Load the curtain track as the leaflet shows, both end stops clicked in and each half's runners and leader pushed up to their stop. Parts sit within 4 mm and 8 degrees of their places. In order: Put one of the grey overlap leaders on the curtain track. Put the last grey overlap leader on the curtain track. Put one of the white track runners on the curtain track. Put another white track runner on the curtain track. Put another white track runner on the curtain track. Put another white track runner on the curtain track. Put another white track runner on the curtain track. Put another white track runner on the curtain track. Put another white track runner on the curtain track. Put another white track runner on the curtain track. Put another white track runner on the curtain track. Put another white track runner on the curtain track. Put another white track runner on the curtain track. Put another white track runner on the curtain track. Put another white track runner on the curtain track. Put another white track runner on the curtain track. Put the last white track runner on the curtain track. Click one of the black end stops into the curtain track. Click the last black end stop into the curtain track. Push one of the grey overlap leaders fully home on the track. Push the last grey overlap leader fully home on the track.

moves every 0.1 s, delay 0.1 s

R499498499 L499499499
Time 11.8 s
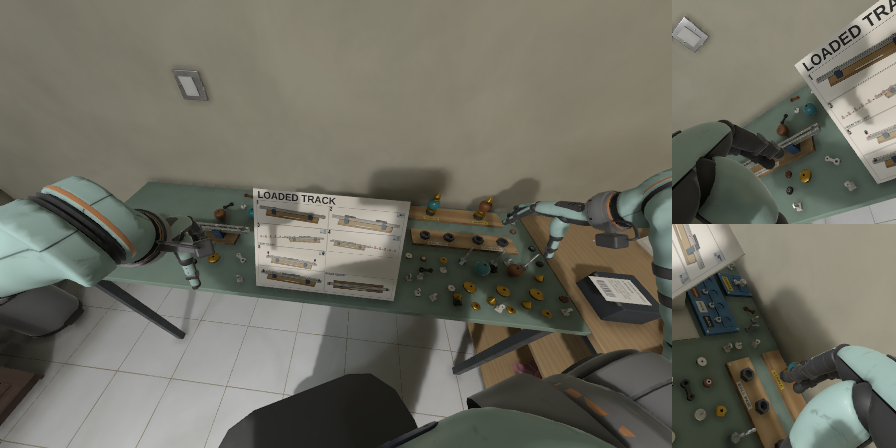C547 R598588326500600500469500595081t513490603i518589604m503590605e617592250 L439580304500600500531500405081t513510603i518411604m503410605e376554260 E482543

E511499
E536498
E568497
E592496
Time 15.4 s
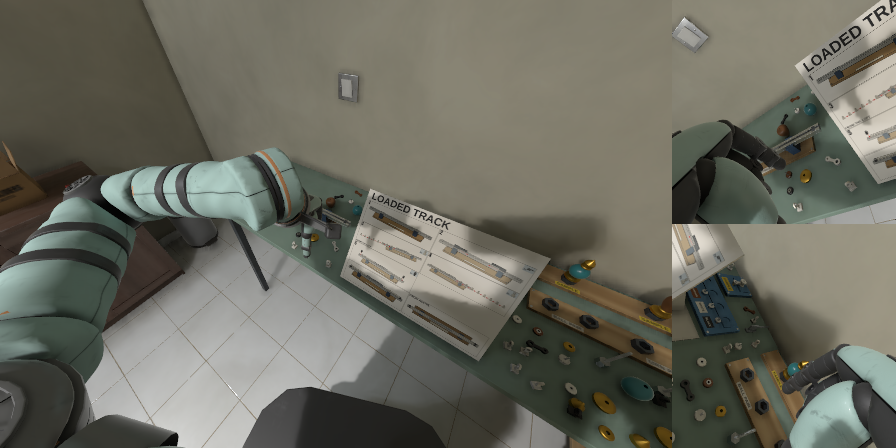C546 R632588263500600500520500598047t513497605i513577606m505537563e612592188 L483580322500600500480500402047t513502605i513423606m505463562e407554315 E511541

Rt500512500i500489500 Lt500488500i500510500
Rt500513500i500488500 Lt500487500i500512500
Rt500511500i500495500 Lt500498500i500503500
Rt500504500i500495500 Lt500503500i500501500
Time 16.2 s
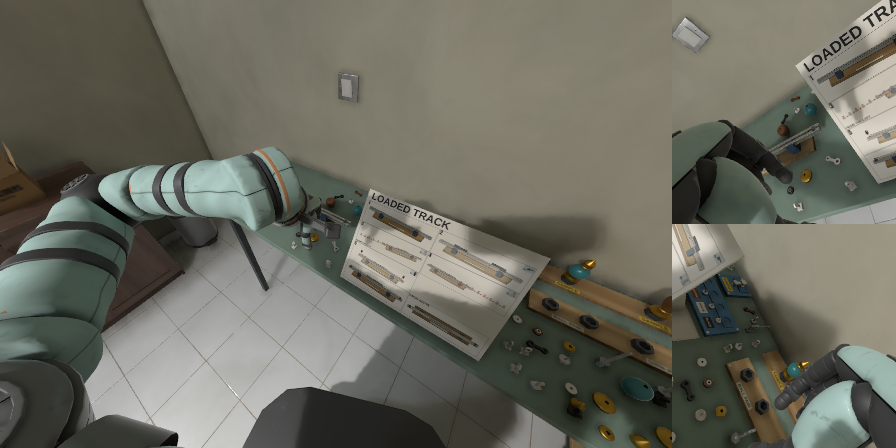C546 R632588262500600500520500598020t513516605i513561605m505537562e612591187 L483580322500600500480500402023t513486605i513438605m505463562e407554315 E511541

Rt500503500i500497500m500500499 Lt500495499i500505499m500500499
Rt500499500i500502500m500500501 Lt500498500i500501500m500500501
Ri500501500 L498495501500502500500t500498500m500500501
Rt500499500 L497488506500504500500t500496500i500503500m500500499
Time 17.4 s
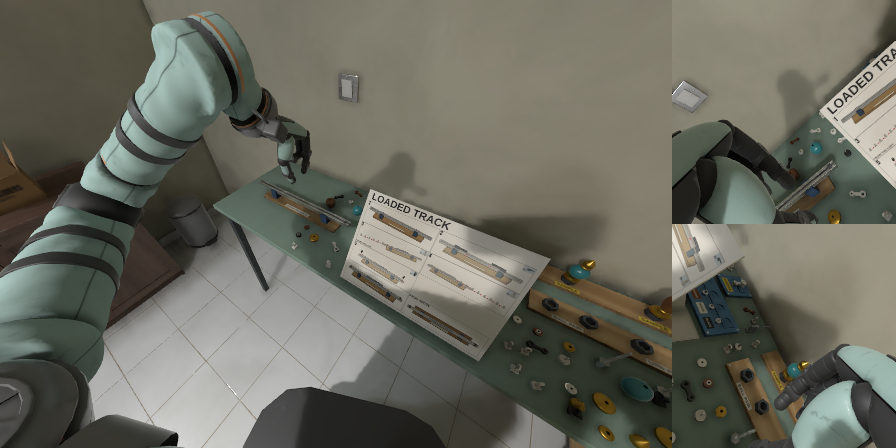C546 R632588262500600500520500598018t513518604i513560605m505537563e612591187 L477554339500600500448500414013t513478604i513443605m505464562e405555314 E511541

L499498500500500500500
hold
hold
B503500495
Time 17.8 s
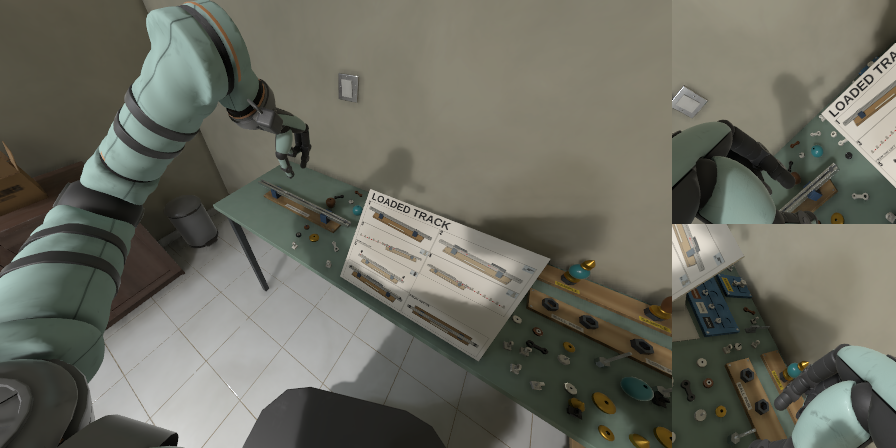C546 R632588262500600500520500598018t513518604i513560605m505537563e612591187 L477554340500600500448500415013t513479604i513443605m505464563e406555314 E511541

B510499484
B518498468
B526497454
B534496443
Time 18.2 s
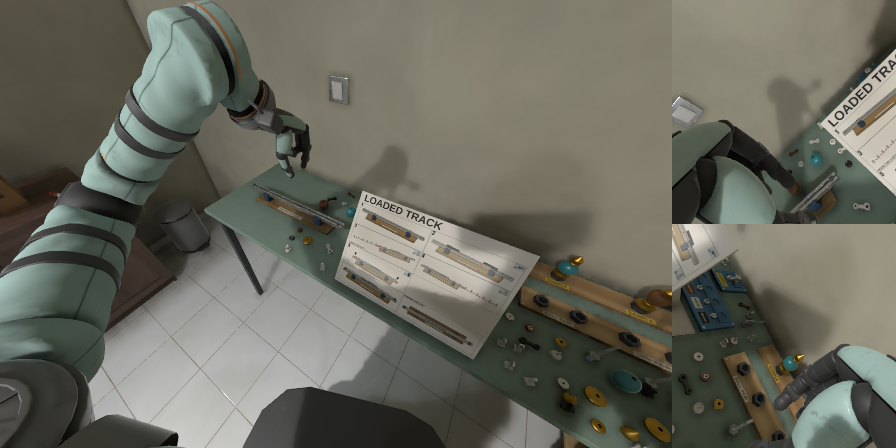C545 R632587263500600500520500598018t513518604i513560605m505537563e613592189 L477554340500600500448500415013t513479604i513443605m505464563e406555316 E511541

B538496435
B539495432
B539495433
B536496437
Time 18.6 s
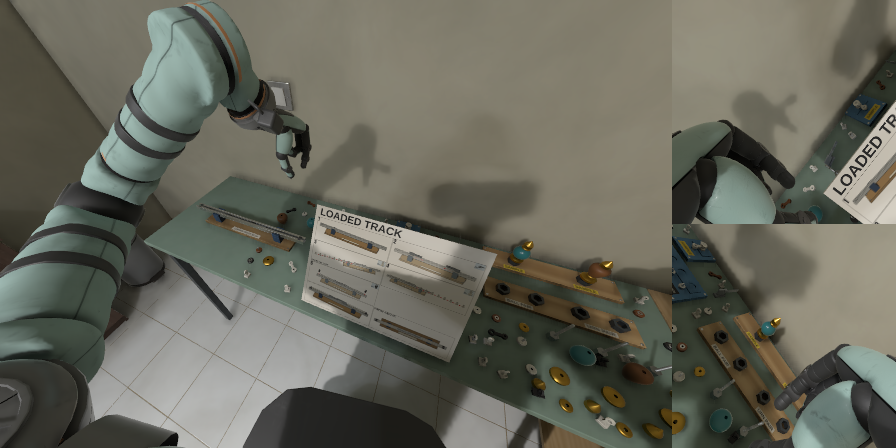C546 R632588262500600500520500598018t513518604i513560605m505537563e612591186 L477554340500600499448500415013t513479604i513443605m505464563e409555317 E511541

B531496446
B524497459
B515498473
B506500489
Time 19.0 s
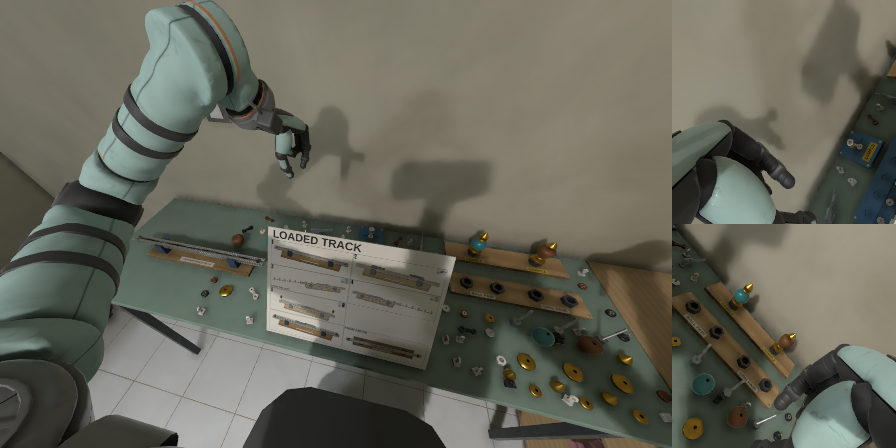C546 R632588262500600500520500598018t513518604i513560605m505537563e611591185 L477554339500600500448499415013t513479604i513443605m505464563e405554313 E511541

hold
hold
hold
hold
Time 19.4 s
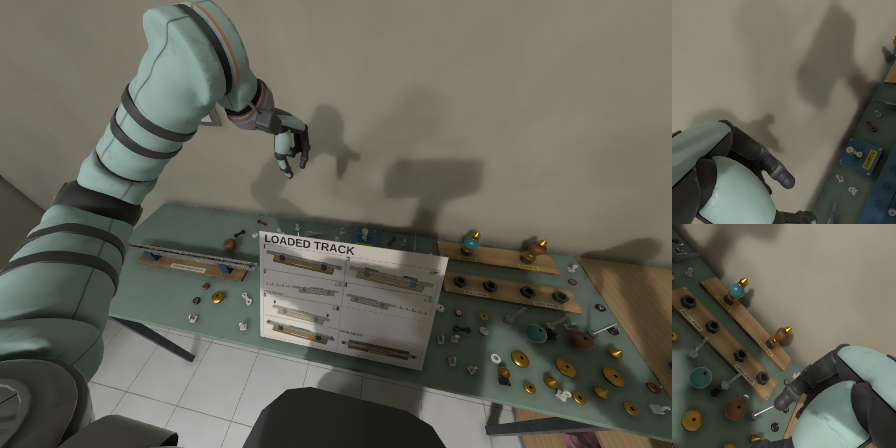C546 R632588262500600500520500598018t513518604i513560605m505537563e612591187 L477554339500600500448500415013t513479604i513443605m505464563e405554314 E511541

hold
hold
hold
hold
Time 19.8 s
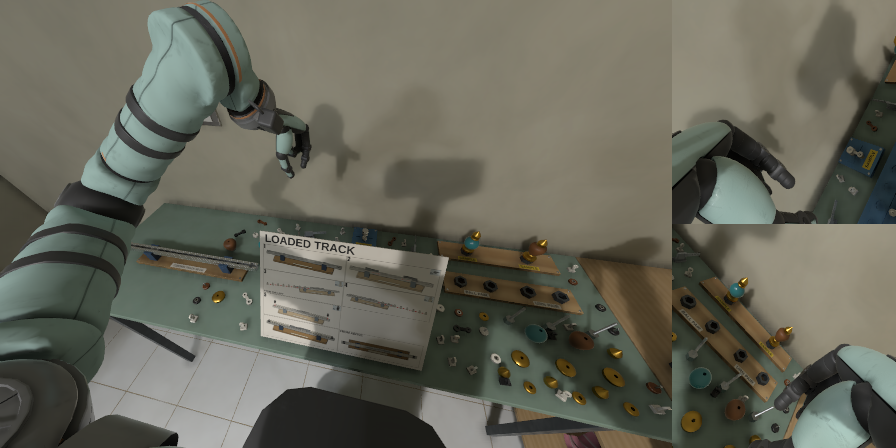C546 R632588262500600500520500598018t513518604i513560605m505537563e612591187 L477554340500600500448500415013t513479604i513443605m505464563e405555313 E511541

hold
hold
R499503500e503488486 L500504500e488488496
R499511500e504479474 L500513501e478480492
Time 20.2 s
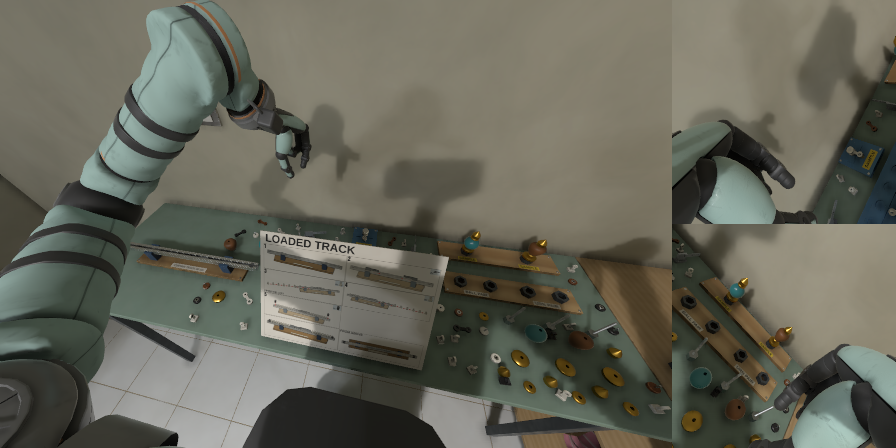C546 R632588262500600500520500598018t513518604i513560605m505537563e613589184 L477554340500600500448500415013t513479604i513443605m505464563e404552313 E511541

R499518500500500500500e503482474 L498520500e479485491
R499523500500500500500e500489480 L498523500499500500500e484493493
R499526500e497496485 L498525500e488500495
R499523500e497500489 L499523500e491505496
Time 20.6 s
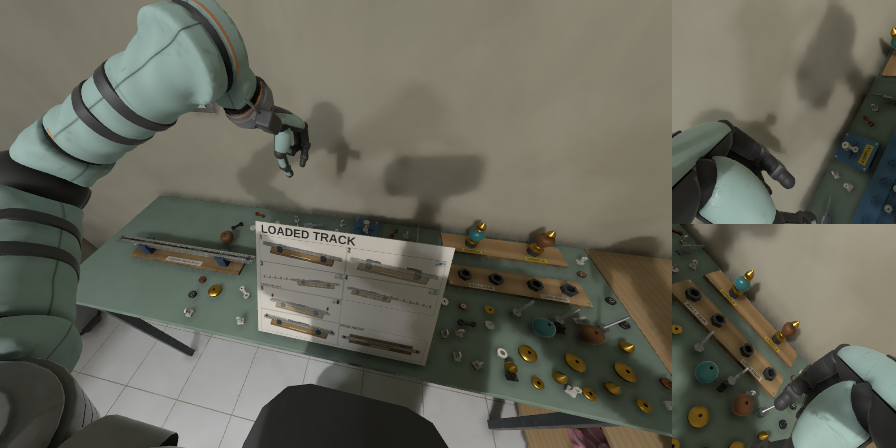C547 R631588259500600499520501598018t513518604i513560605m505537563e612575172 L476555337499600499448499414013t513479604i513443605m505464563e396540306 E511541

R499519499e497503493 L499520499e494508499
R499517498e497504495 L499516498e495508499
R499514498e497503496 L499513498e496506500
R499513498e498501495 L499513498e496506500
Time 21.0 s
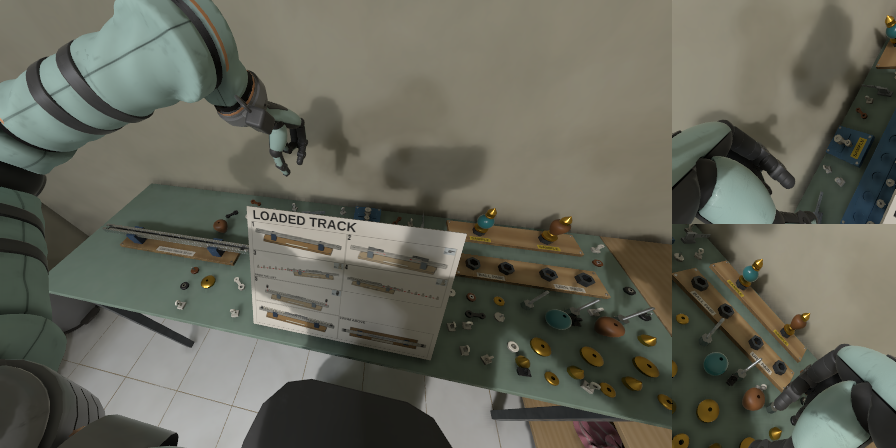C549 R630588254500600499520501598018t513518604i513560605m505537563e610566164 L475554332499600499448499414013t513479604i513443605m505464563e392533301 E511541

R499510498e497498496 L499509497501500499500e496506498
Re497495497 Le497501499
R499498499501500500500 L498498498
hold
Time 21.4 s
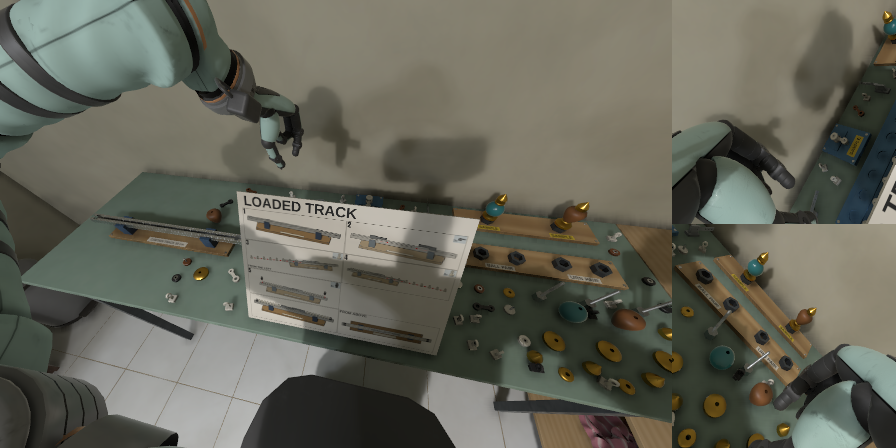C551 R629583250500600499519501598018t513518604i513560605m505537563e608557158 L474550327500600500448500414013t513479604i513443605m505464563e391526296 E511541

hold
hold
L492500500
L482501501
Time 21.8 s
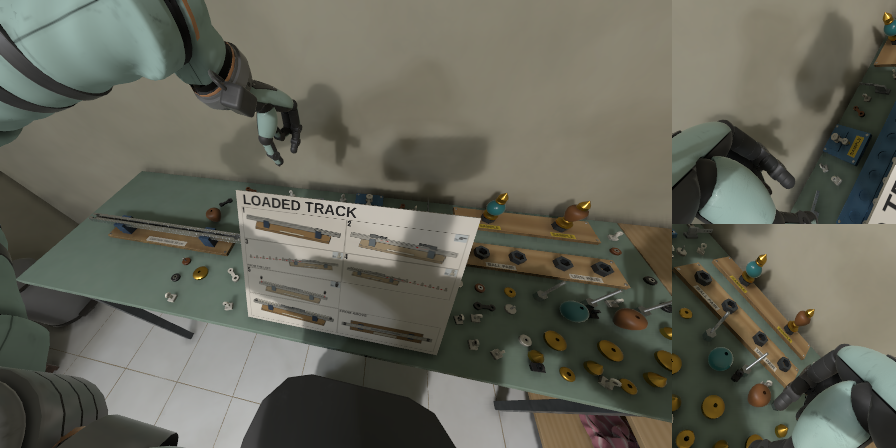C551 R629584250500600500519500598018t513518604i513560605m505537563e608557159 L474550327500600500448500414013t513479604i513443605m505464563e390526296 E511541

L467501500
L454501500
L448502499
L450502500500500501500
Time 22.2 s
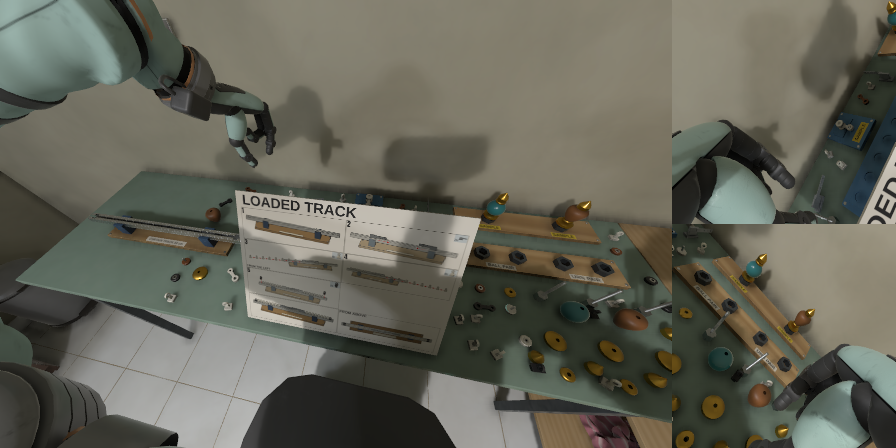C551 R629584250500600500519500598018t513518604i513560605m505537563e608557159 L461550327501600500448500414013t513479604i513443605m505464563e380527285 E511541

L463501500
L477500500
L490499500
hold
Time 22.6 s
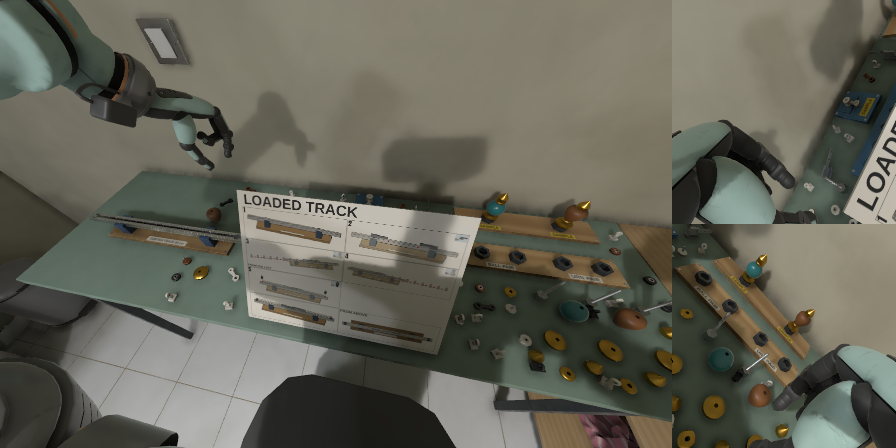C551 R630584251500600500519500598018t513518604i513560605m505537563e608557159 L444551328500600500448500414013t513479604i513443605m505464563e372524269 E511541

hold
hold
L499499499
hold
R500502499e500496501 L500502500
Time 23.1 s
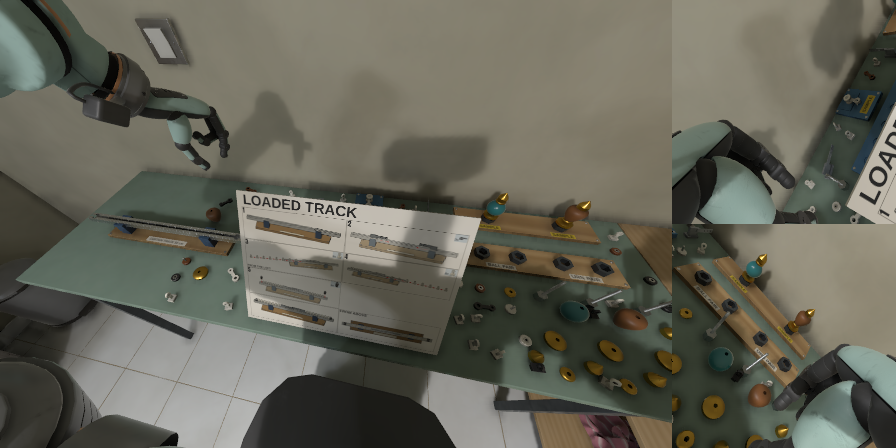C551 R630584250500600500519500598018t513518604i513560605m505537563e608557159 L444551328500600500448500414013t513479604i513443605m505464563e372524269 E511541

R500509500499500500500e499497499 L500510501e500512504
R499517501e497503500 L500519501499500500500e500519504
R499523501e495510500 L499525501e500523502
R500526500e494514500 L499526500e500524500
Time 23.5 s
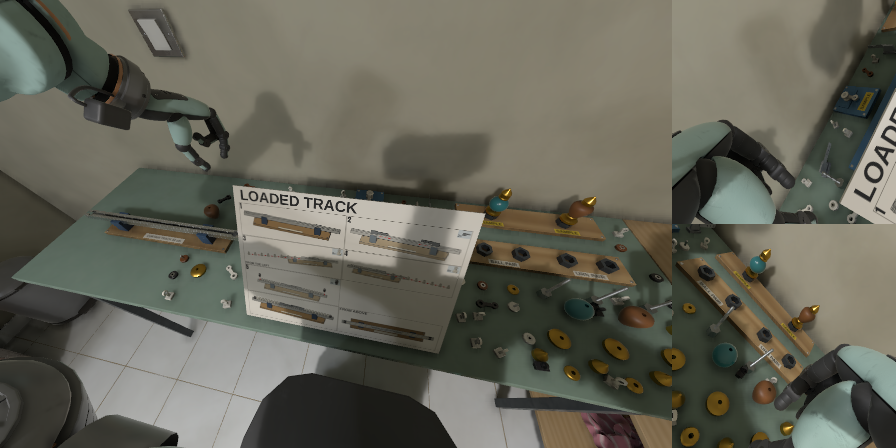C553 R629584248500600499519501598018t513518604i513560605m505537563e606553156 L444552326500600499448499414013t513479604i513443605m505464563e371525267 E511541

R500521499e494514501 L500521499e500519499
R499517498e494513501 L500516497e501515497
R499515497e493512501 L499513497e501514495
R500509497501500500500e492510501 L498508497e503511494
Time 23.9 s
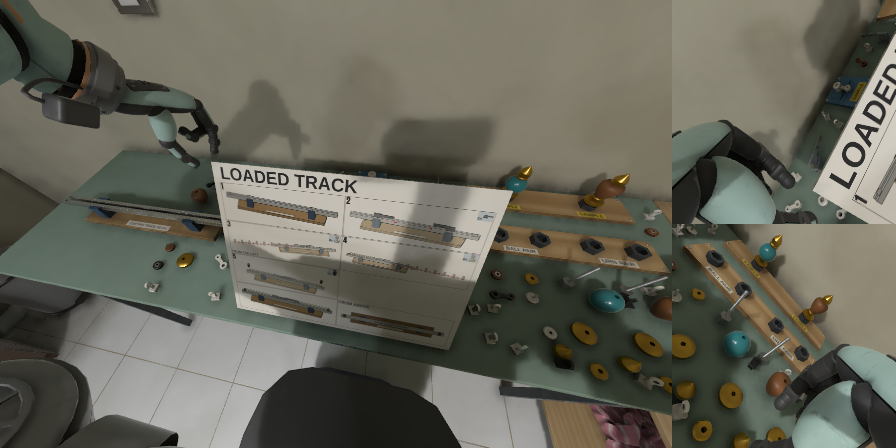C556 R628582241500600499519501598018t513518604i513560605m505537563e602546150 L442550319499600499449499414013t513479604i513443605m505464563e370521258 E511541

Re495502500 L499500497501500500500
R499498499
L499497498
hold
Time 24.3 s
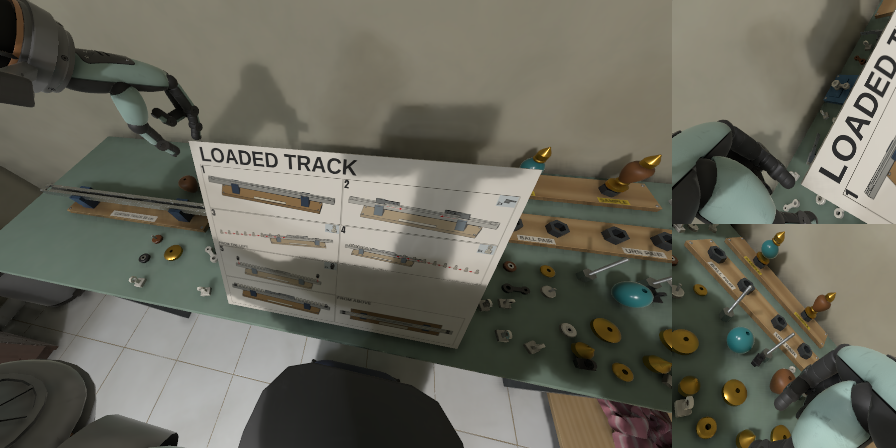C557 R627577238500600500519500598018t513518604i513560605m505537563e600541146 L441545315500600500449500414013t513479604i513443605m505464563e370515253 E511541

hold
hold
R499500502500499501500
R498501507501498502500e508510507
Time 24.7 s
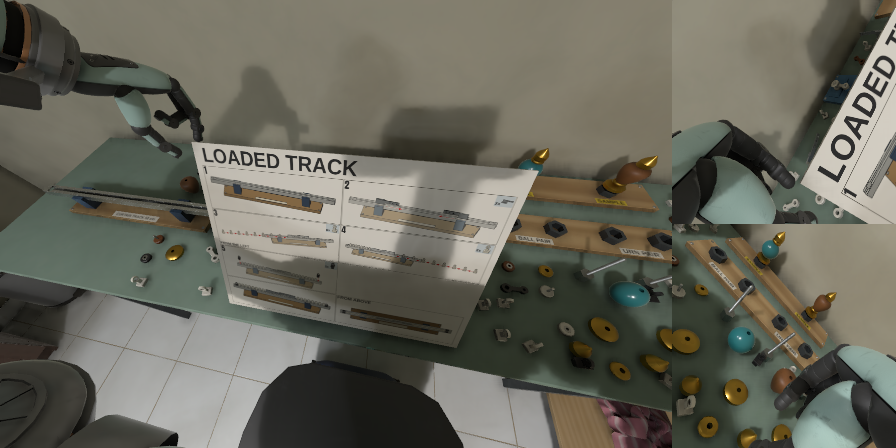C557 R627578238500600500519500598018t513518604i513560605m505537563e600541147 L441545315500600500449500414013t513479604i513443605m505464563e370516253 E511541

R496503515502497504500e514519512
R494504522502496506500e519523519
R491503529502494506500e523526526
R489500536502492506500e527527535
